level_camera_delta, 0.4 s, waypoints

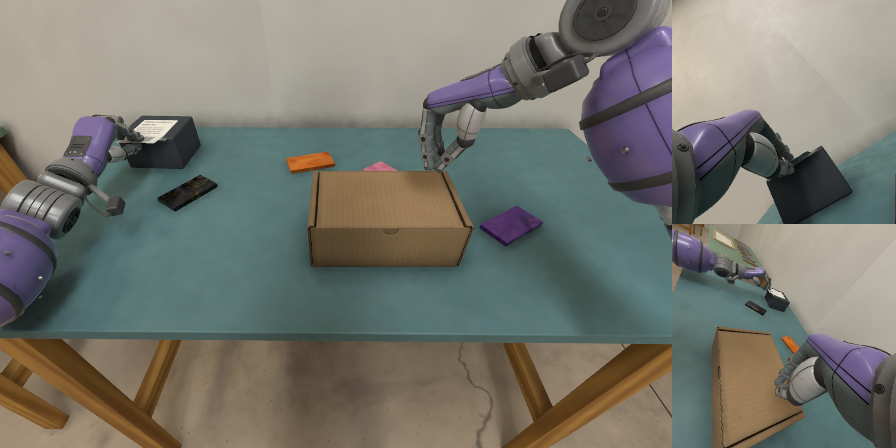R 142 238 397, -8 100 2, -75 -7 66, 0, tips 15 42 123, 21 52 125, 4 49 125, -12 51 122. L -394 300 575, 4 50 86, -2 87 -50, 0, tips 15 -39 126, 22 -54 127, 4 -54 126, -13 -56 121. Base. Head 0 42. Camera 384, 0 67 74, 100 0 0

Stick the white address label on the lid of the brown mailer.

R521498533500483491500t500503499i500498499m500499500r500500500 L500471484500500500501t502481492i499510495m500504497r500507500
